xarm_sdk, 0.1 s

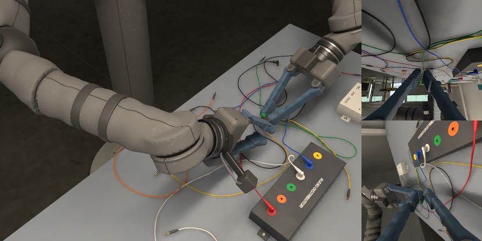R 583 144 74, -22 82 -53, 13 -51 -85, 14. L 529 201 47, 19 -76 -62, 98 11 17, 4. Camera 923 -159 594, -62 23 -75, 36 93 0
right.set_servo_cartesian([583.5, 144.4, 73.8, -121.8, 0.1, 14.9])
right.set_gripper_position(95)
left.set_servo_cartesian([529.2, 201.0, 47.1, 164.3, 50.3, 84.1])
left.set_gripper_position(31)

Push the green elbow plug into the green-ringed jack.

right.set_servo_cartesian([583.2, 143.6, 73.8, -121.8, 0.1, 14.9])
left.set_servo_cartesian([540.1, 178.6, 45.2, 175.5, 62.4, 99.9])
left.set_gripper_position(0)
